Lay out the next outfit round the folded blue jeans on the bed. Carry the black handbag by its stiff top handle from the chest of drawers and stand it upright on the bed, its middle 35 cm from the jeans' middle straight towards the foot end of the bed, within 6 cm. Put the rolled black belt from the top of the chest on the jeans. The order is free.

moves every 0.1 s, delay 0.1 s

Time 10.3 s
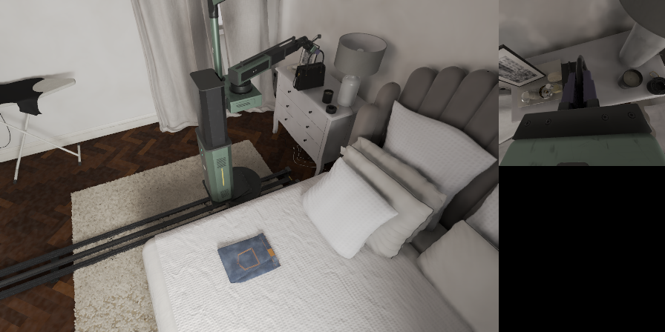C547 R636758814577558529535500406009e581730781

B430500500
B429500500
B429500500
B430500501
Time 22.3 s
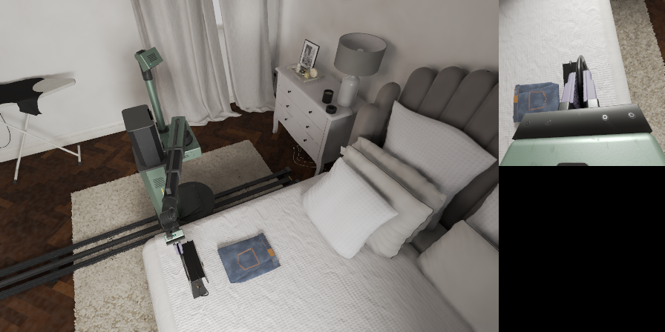C547 R412835410534559427409500458009e393806471

R500524501e501521501
R500524501e500521501
R500524501e500521501
R500523501e500521501
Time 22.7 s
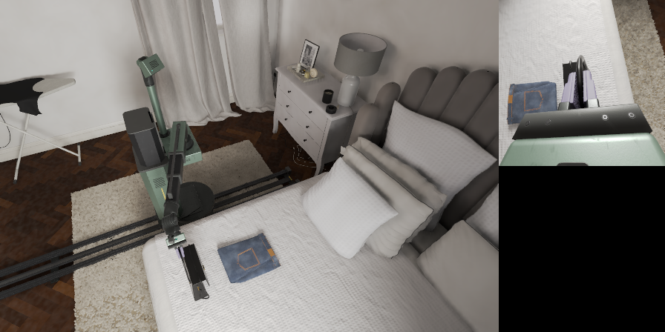C547 R412845410534559427409500458009e393816471

R499520501e500521502
R499516501e499520502
R500512501e500514501
R500509501e501510500
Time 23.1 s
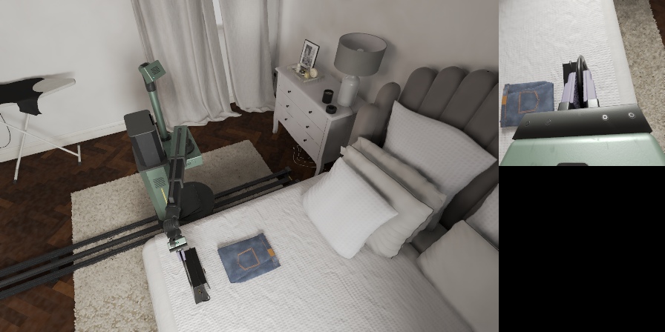C547 R412853410535557426409500458009e393826472

R500505500e501507500
Re500503500
hold
hold
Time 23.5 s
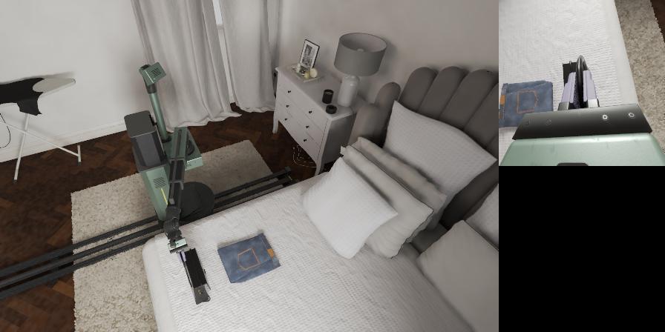C547 R412856411535557426409500458009e392828472

R500502499500500501540
R498502498500500502540
R497502497500500501540
R496502496500500501540
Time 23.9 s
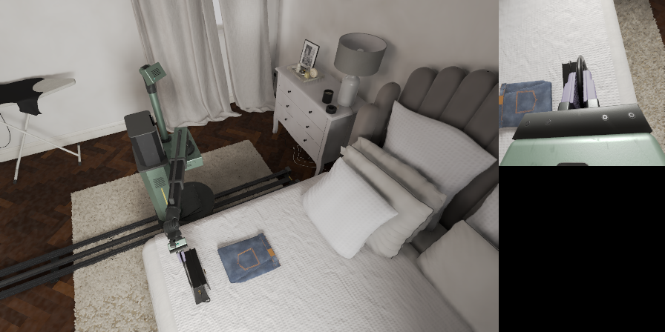C547 R411856410534557426409499458009e392828471

R496501496500500501540
R496500498500500500540
R497500499500500500540
R499500500500500500540
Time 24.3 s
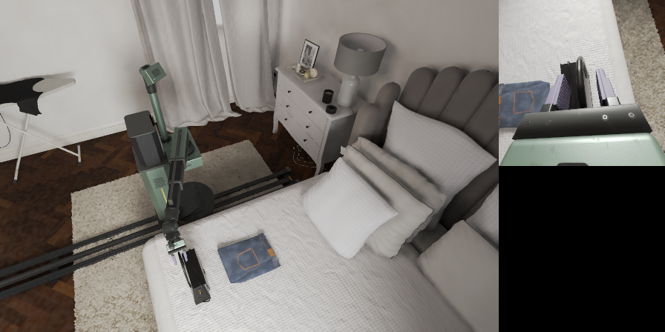C547 R409857409534558426409499458052e391828470

R500500500500500500528
hold
hold
hold
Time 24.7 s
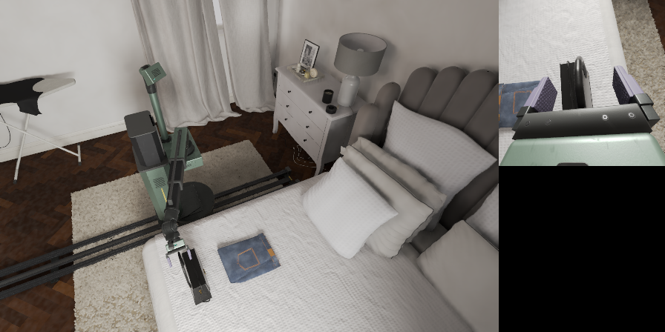C547 R409857409534558426409499458094e390828470

hold
hold
hold
R500499500
R500495500e500495500
